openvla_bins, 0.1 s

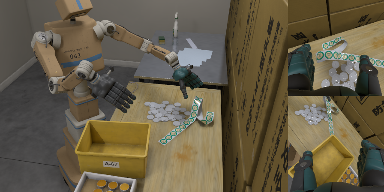R -140 22 1637, 60 58 56, 59 15 -79, 156, tips 0 -96 181, 43 93 184, 14 93 184, -14 93 184, -43 93 184. L 334 -44 2111, 54 84 10, -53 43 -73, 156, tips 0 97 180, 43 -93 183, 14 -93 183, -14 -93 183, -43 -93 183. Camera 1301, -1 -85 -53

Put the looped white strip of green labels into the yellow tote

128 128 128 128 128 128 255 128 128 128 128 128 128 128 128 128 128 128 128 128 128 128 132 127 134 130 122 123 255 128 128 128 128 128 128 128 128 128 128 128 128 128 128 128
